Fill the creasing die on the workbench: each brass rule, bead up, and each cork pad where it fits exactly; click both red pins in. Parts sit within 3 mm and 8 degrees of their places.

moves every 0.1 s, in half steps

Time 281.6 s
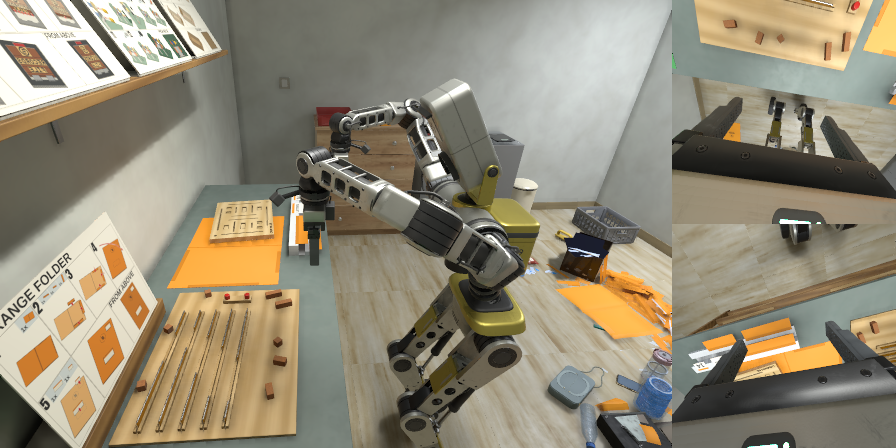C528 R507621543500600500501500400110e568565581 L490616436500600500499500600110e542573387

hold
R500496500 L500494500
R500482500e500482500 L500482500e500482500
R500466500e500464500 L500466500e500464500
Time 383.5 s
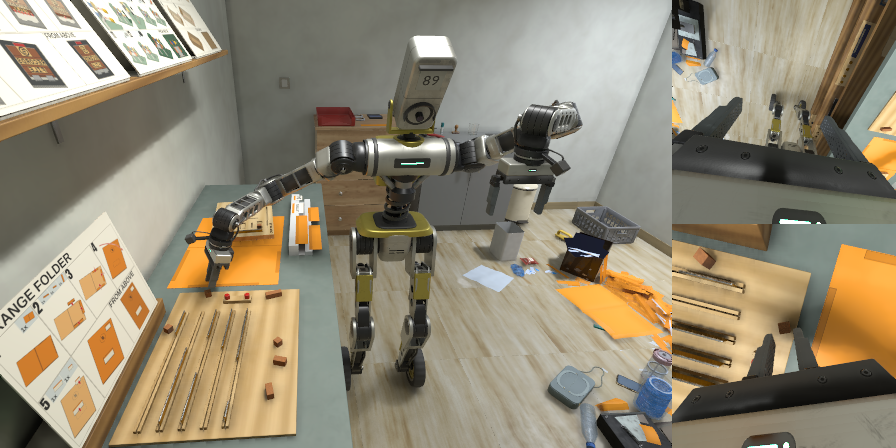C528 R406676478470594483450500587027e445631555 L609595445500600500400500493110e655551500

hold
R500502500
hold
hold
R491510494
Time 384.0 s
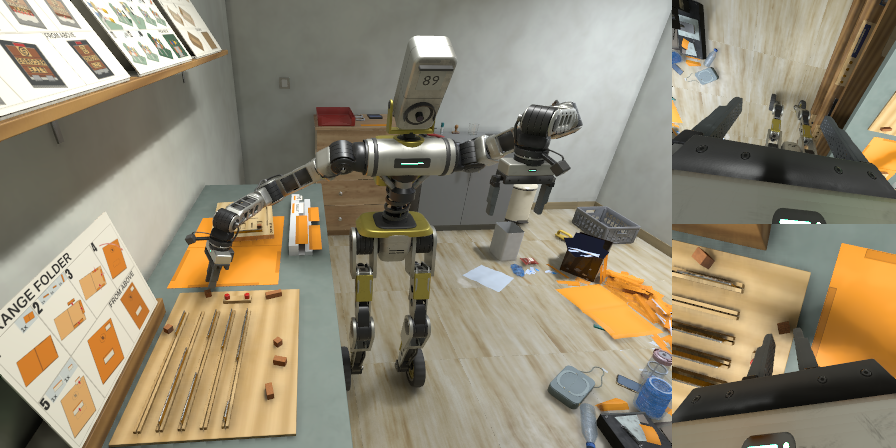C528 R406676478470594483450500587027e445631556 L609595445500600500400500493110e655551500

R483524491499504498500
R486534491
R494534495500502500500e506514491
R499522498
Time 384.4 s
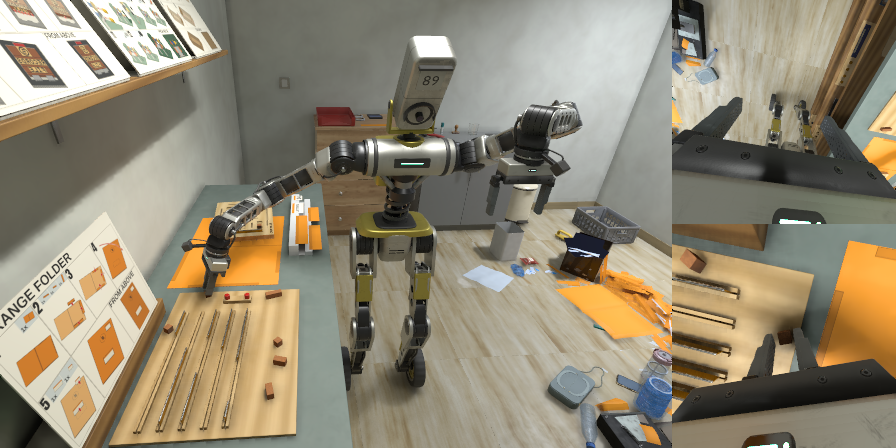C528 R403682477470594483452500588027e445633553 L609595445500600500400500493110e655552500

hold
hold
R501500502500500500473
hold
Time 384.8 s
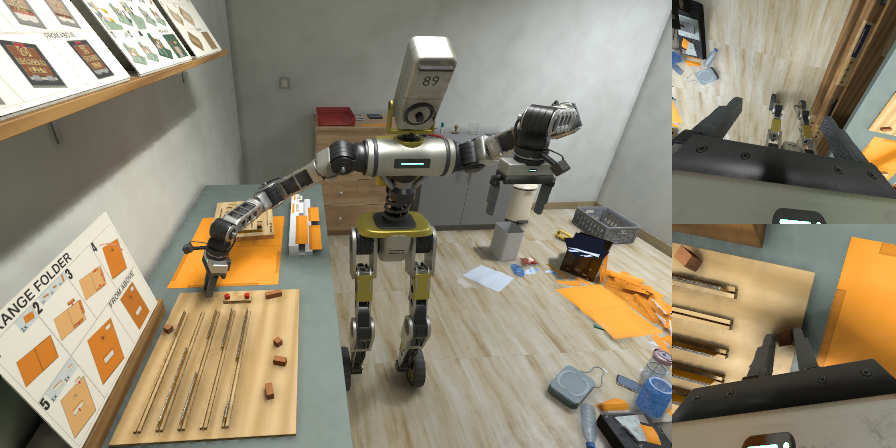C528 R403683477470594483452500588019e446633553 L609595445500600500400500493110e655552500

hold
hold
hold
hold
R498476501
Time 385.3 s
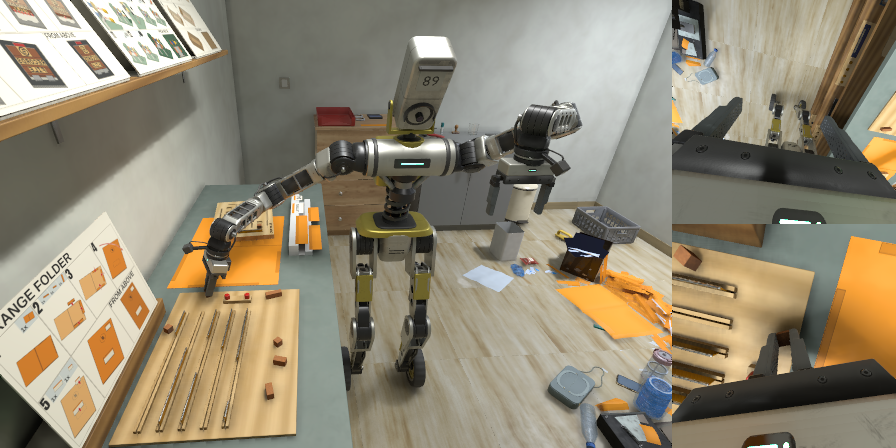C528 R403683477470594483452500588017e446633553 L609595445500600500400500493110e655552500

R499452508
R495434536500504500500
R490434573502506499500
R485452602502508499500
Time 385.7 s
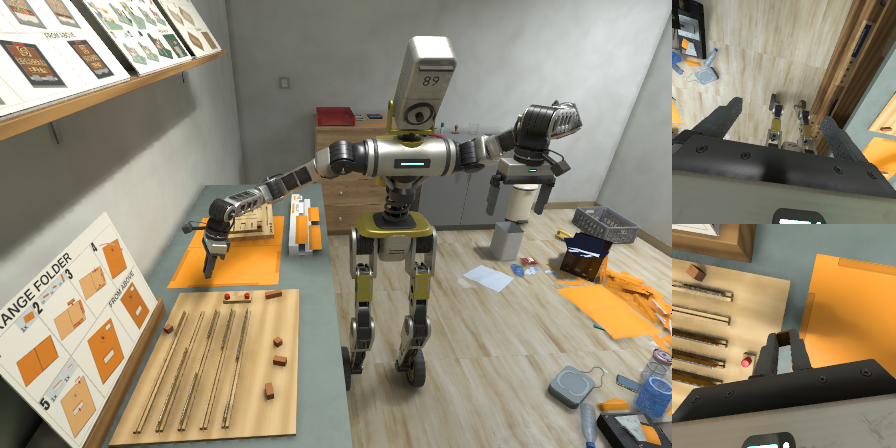C528 R402669487470594484454501589017e446631559 L609595445500600500400500493110e655552500

R482476622500508500500
R481494630500510500500
R481500633502510499500
R481502633503508500500
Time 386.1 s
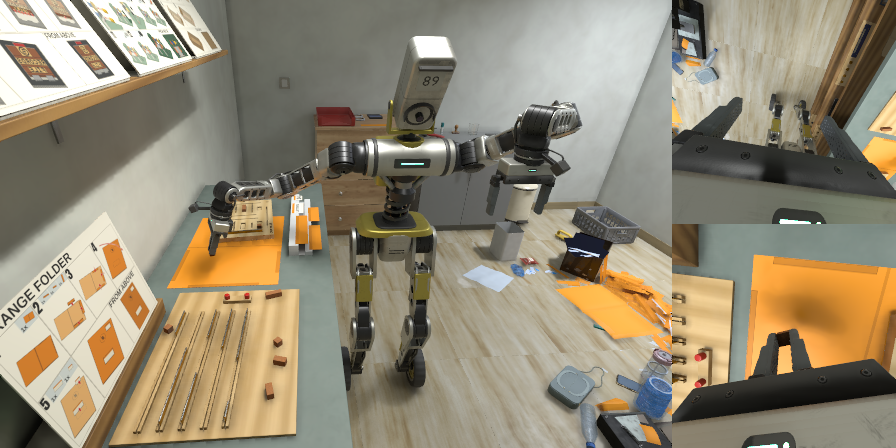C528 R398668515469594486460501592017e455634576 L609595445500600500400500493110e655552500

R481502633501508502500
R483500632500508500500
R481500630500508500500e553510543
R481500630500510500500e549518528
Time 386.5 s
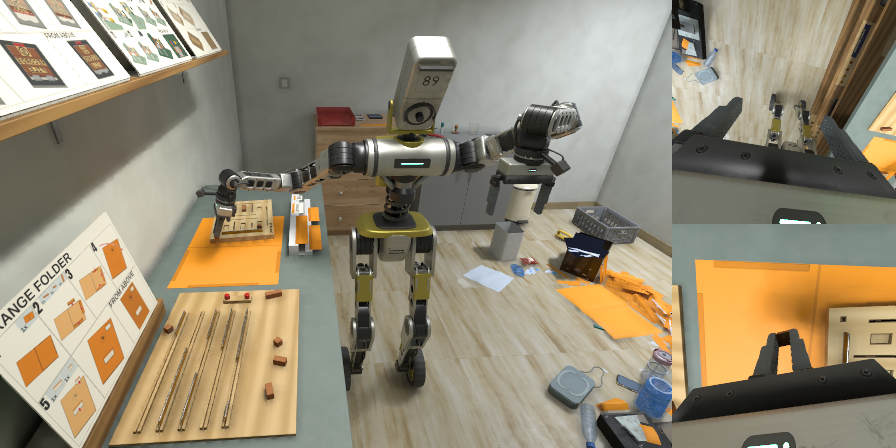C528 R394668543468594487466501594017e467635589 L609595445500600500400500493110e655552500

R481502630500510500500e542506528
R481502630503508500500e533498527
R481500630503508500500e527502515
R483502629500510500500e519496515
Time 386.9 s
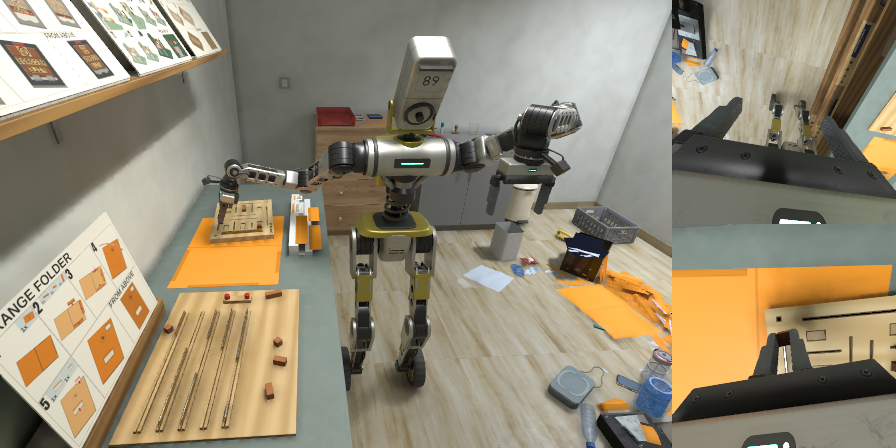C528 R390668571468594490472501596017e474636594 L609595445500600500400500493110e655552500

R483502629500510500500e511488517
R483500632501508502500e499490508
R481500630501508502500e492484506
R481508623501508502500e486474511
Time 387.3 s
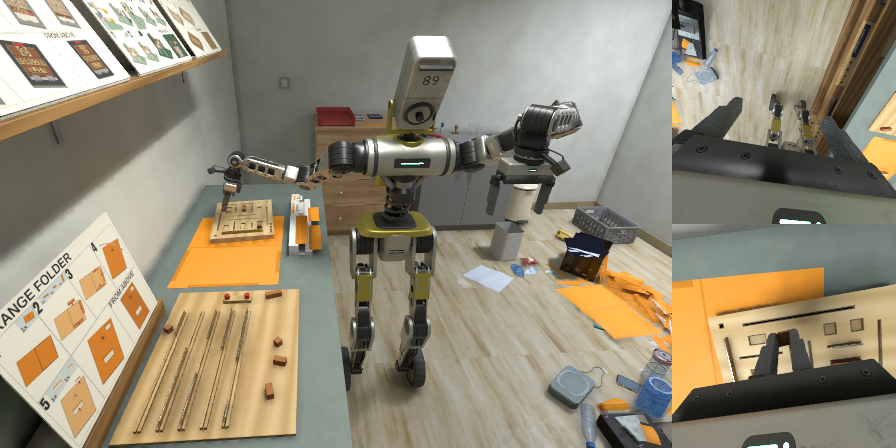C528 R386668599467594492478501597017e475633596 L609595445500600500400500493110e655551500

R484514613503508500500e480468510
R489524584502506499500e482478503
R492530552501504502500
R494526522
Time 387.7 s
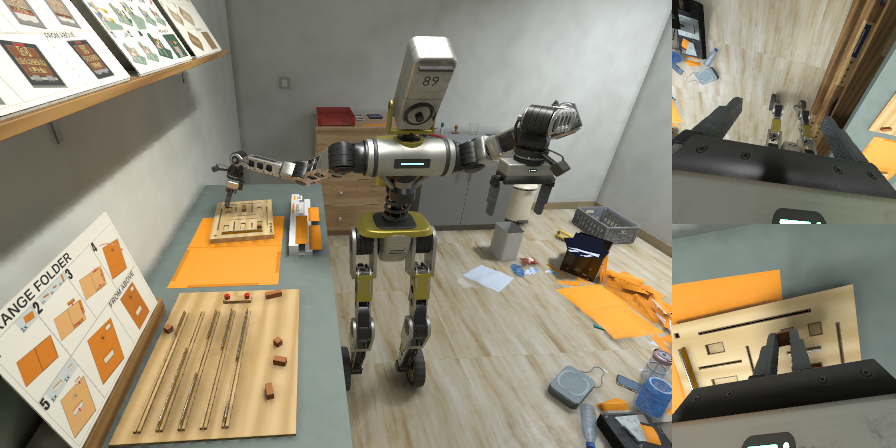C528 R384673615466594493481501598017e472629597 L609595445500600500400500493110e655552500

R496514505
R499506498
hold
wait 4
R499500498
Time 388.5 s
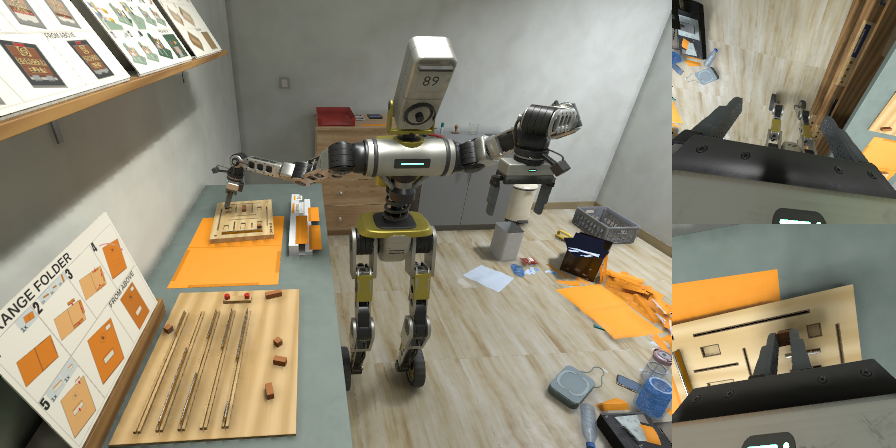C528 R384675615466594493481500598017e472629597 L609595445500600500400500493110e655552500

hold
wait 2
R504510499503504488500
R504520499504504479500
R503522500504504479500
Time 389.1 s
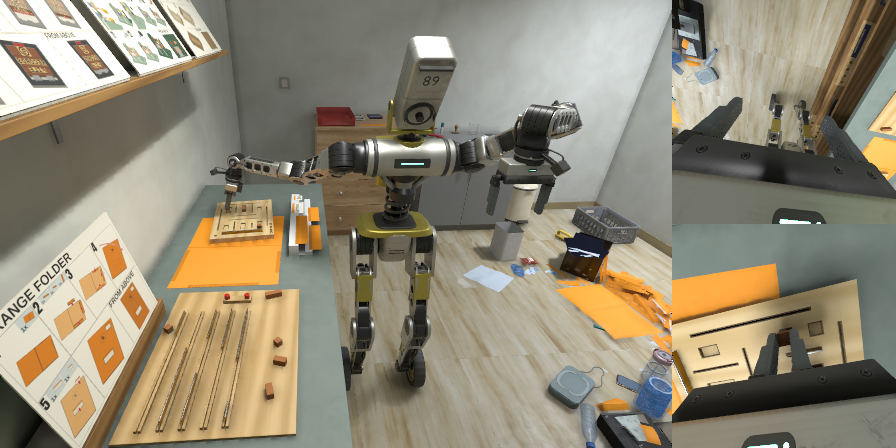C528 R385677614473596495483500599017e468627596 L609595445500600500400500493110e655552500

R503518500502502486500
R500510500502500493500
R500506500
R500504503
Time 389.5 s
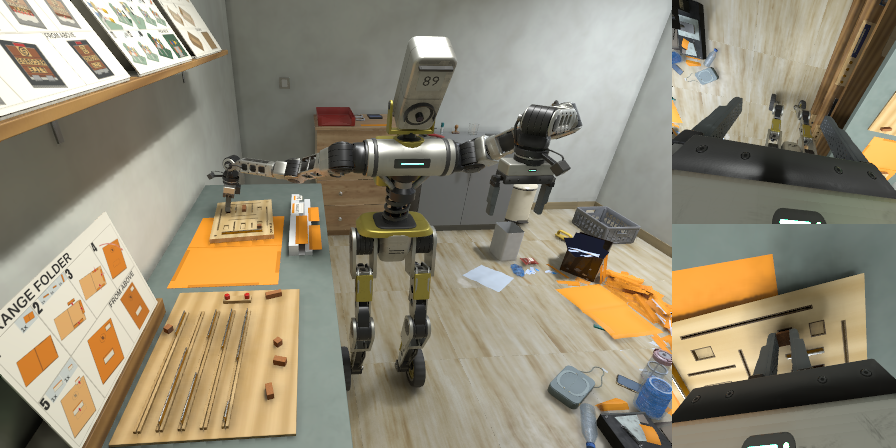C528 R385679614480598497484500599017e465625594 L609595445500600500400500493110e655552500

R500504503
R498504504
R498504504
R497504502500500503500
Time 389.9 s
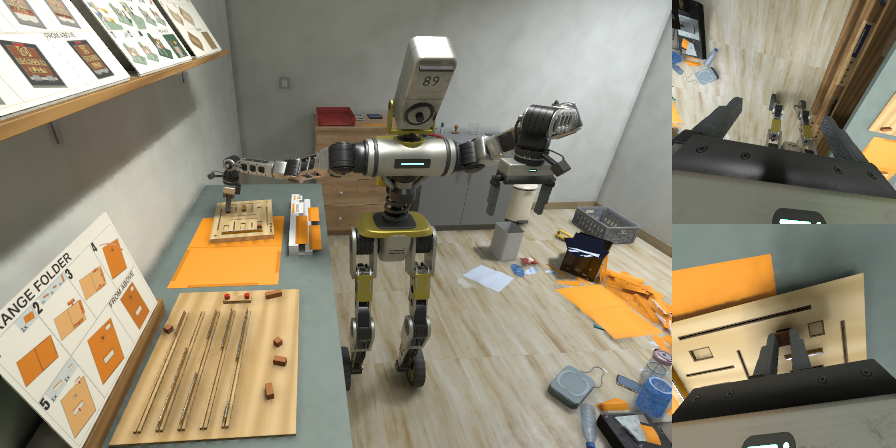C528 R385680615480598497484500599017e464625594 L609595445500600500400500493110e655552500

R495502496499500506500
R500504497497500515500
R502508499496500521500
R502506499497500515500
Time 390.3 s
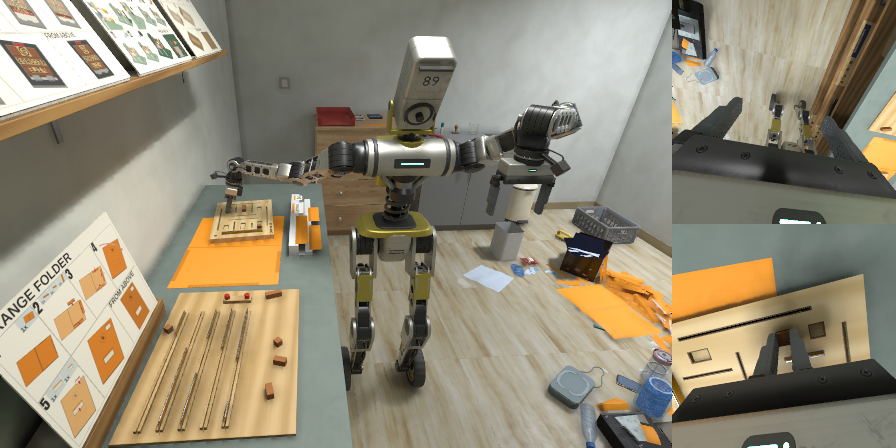C528 R385681615471595495484500599017e470629596 L609595445500600500400500493110e655552500

hold
R500502500498500501500
hold
R500502500500500500510
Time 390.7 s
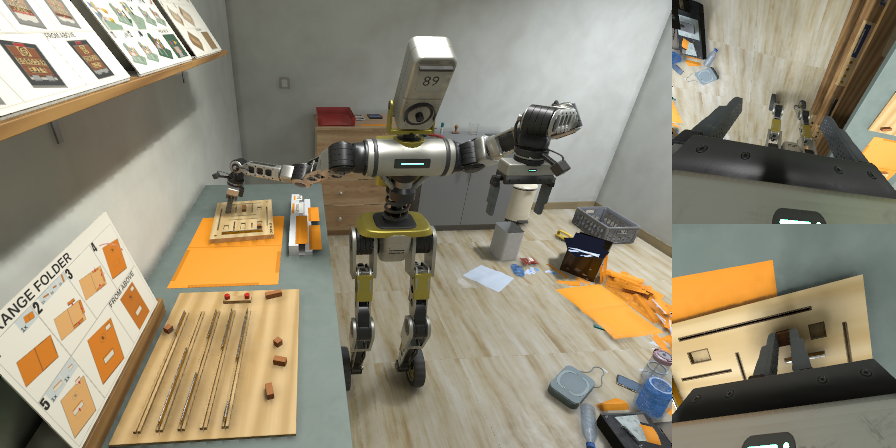C528 R385681615468595494484500599017e471630596 L609595445500600500400500493110e655552500

R499502498500500500508
hold
hold
R500494500
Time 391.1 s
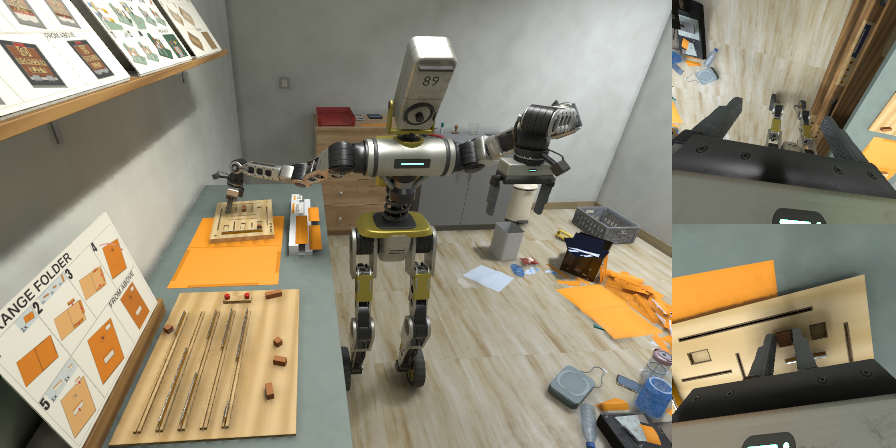C528 R384681615468595494484500599025e471630596 L609595445500600500400500493110e655552500

R500474497e501498502
R505454486500496500500e506496505
R513450447500486500500e522508506
R522456407500476503500e532522506
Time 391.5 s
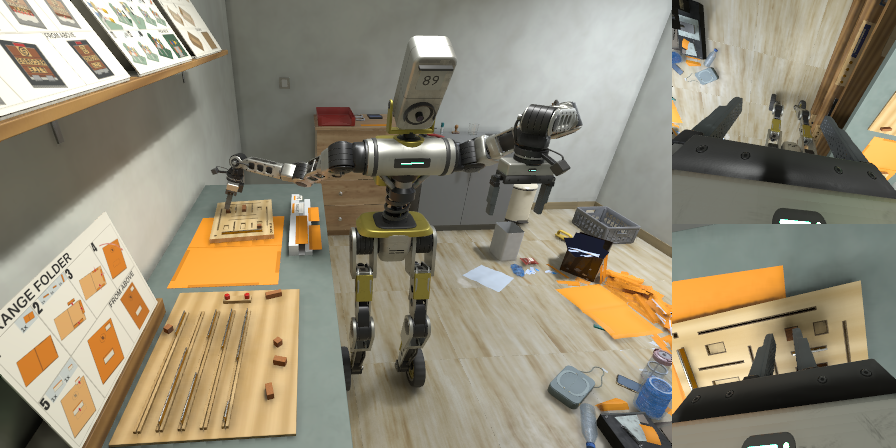C528 R386673610468594493479500598025e473631597 L609595445500600500400500493110e655551500

R529474380498470504500e532532498
R530490368498468504500e527536489
R531500363497468502500e519536483
R531502363497468502495e513532480
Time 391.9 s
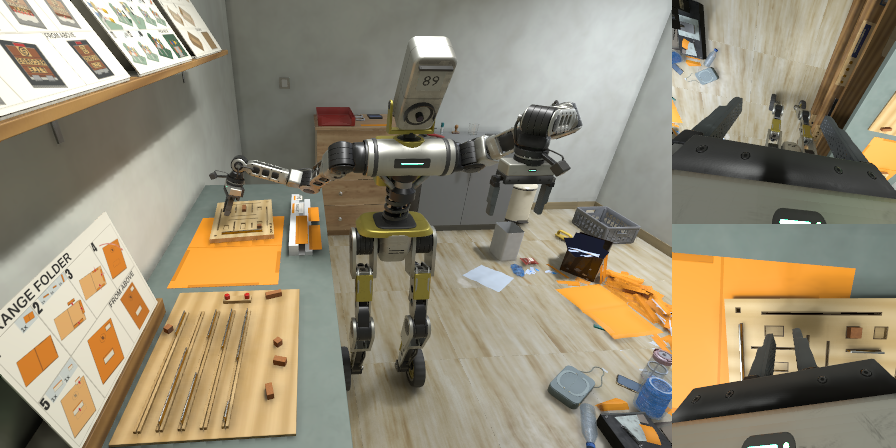C528 R392670583467593485458500591025e479638595 L609595445500600500400500493110e655552500

R534500363497468502500e506528478
R534500363497468502493e499524476
R533500362497466502500e491522472
R533500362497466502500e484520469
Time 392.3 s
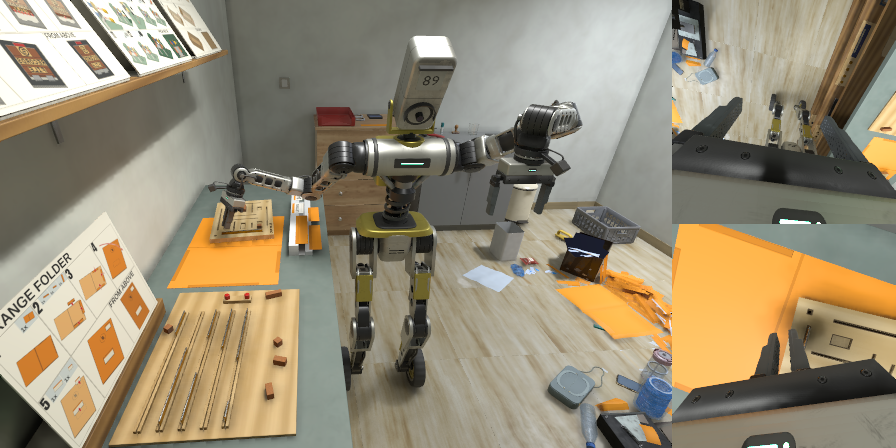C528 R399670554469592477438499579014e479643590 L609595445500600500400500493110e655551500

R532502364496468501500e480518467
R532500364494468502500e475516464
R533500366494468502500e470512460
R533498366497468502500e463510455
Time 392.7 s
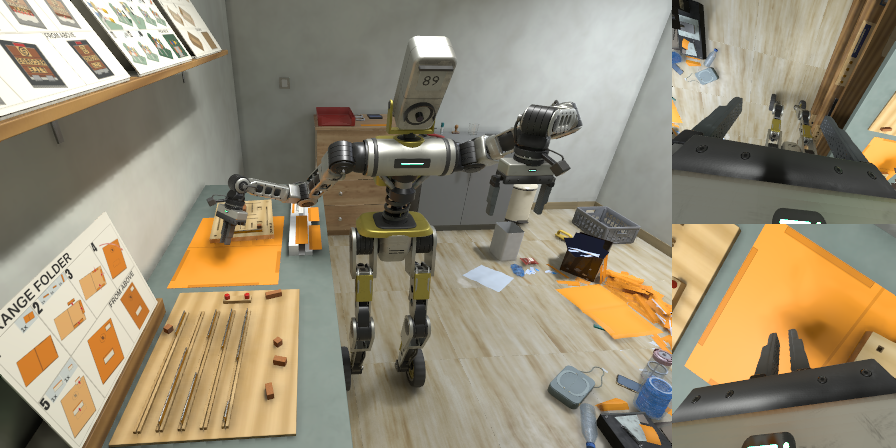C528 R406670525475591467421500562014e474646583 L609595445500600500400500493110e655551500

R533498366497468502500e458506449
R535498365494468502500e457504444
R533500366494468502500e457500440
R535500368496468501500e455496434
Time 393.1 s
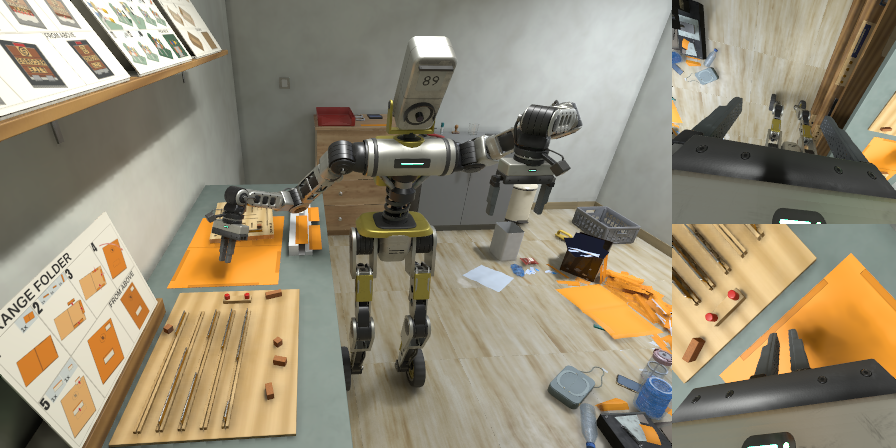C528 R413670496482590460409500541014e465647571 L609595445500600500400500493110e655551500

R535498368496468501500e454492427
R535500368496468501500e456488423
R533500366494468499500e458484416
R535500368494468499500e463480412
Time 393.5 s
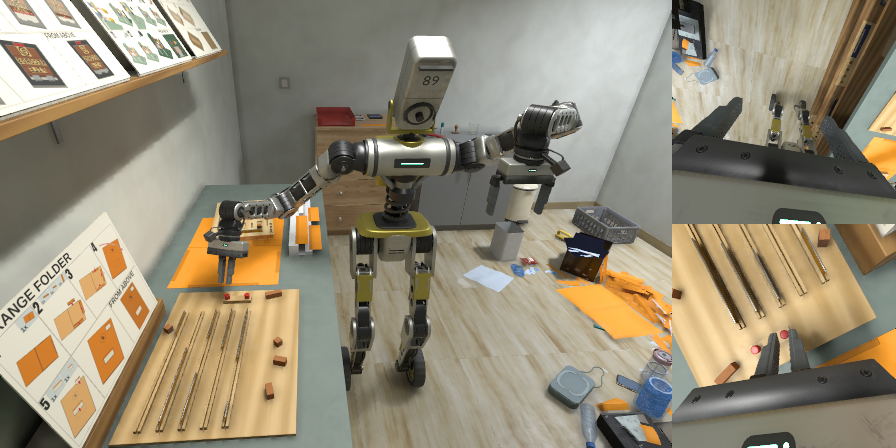C528 R420670468492589454402500519014e455645554 L609595445500600500400500493110e655551500

R534504370494468499500e471478409
R532510380496470501500e480480412
R523520412496478501500
R513528445496484501500
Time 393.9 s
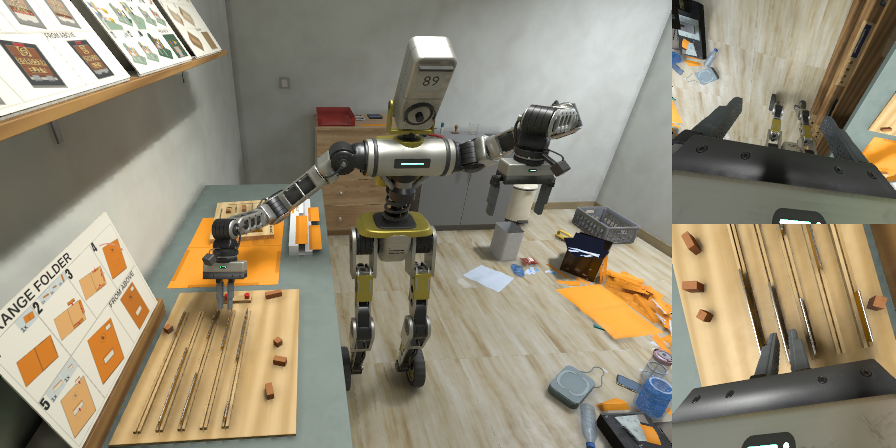C528 R427672444501587451400500498014e450640536 L609595445500600500400500493110e655552500

R508524474
R504514492
R500508500499500498500
hold
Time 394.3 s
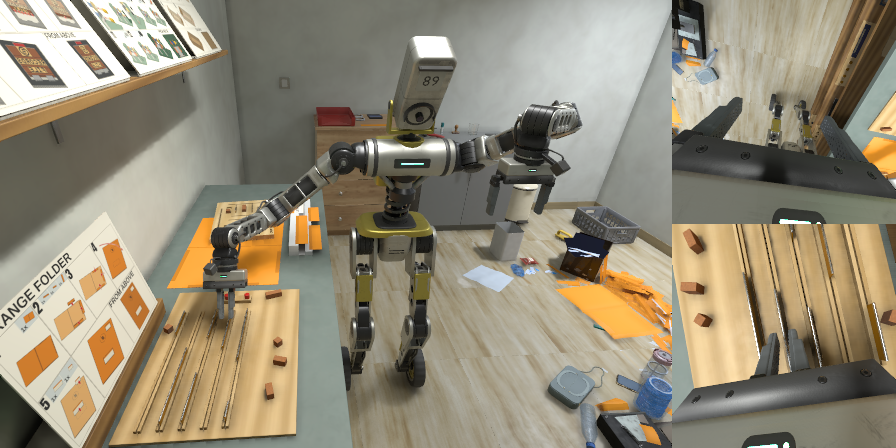C528 R428675440503587450400500494014e451641534 L609595445500600500400500493110e655552500

hold
hold
R504508489
R504518479498498501500
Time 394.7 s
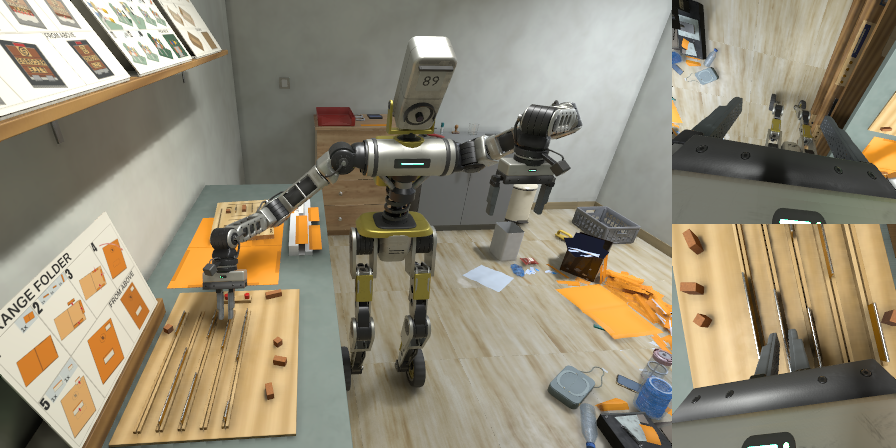C528 R428676440503587450400501494014e451641533 L609595445500600500400500493110e655552500

R504526482
R502528493
R500520500
hold
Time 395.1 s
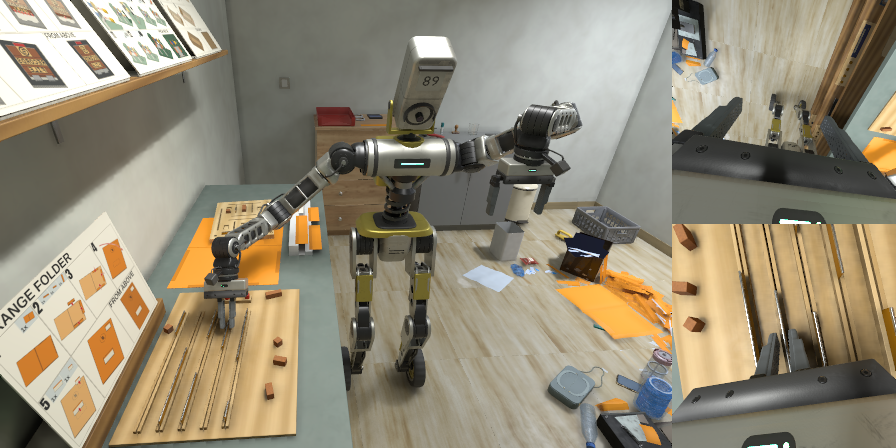C528 R428681437503586450400500493014e453642532 L609595445500600500400500493110e655552500

hold
R500500500501500502486
hold
hold
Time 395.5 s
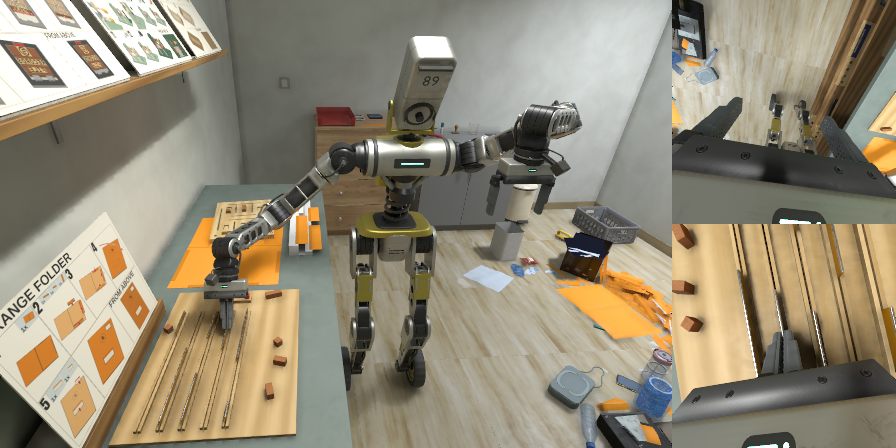C528 R428681437503587450400499493003e452642532 L609595445500600500400500493110e655552500

hold
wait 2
R500476500
R499450508500502500500
R493432540500510500500e488492534
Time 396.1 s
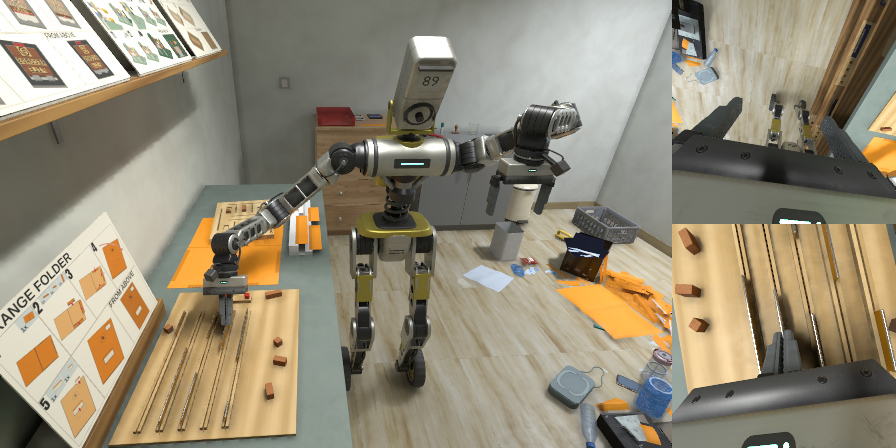C528 R428676438502587450400499494003e451641532 L609595445500600500400500493110e655552500

R487432575499520498500e495502562
R483454606499526498500e508514587
R479480624502526499500e524524597
R477496634502528499500e538528599
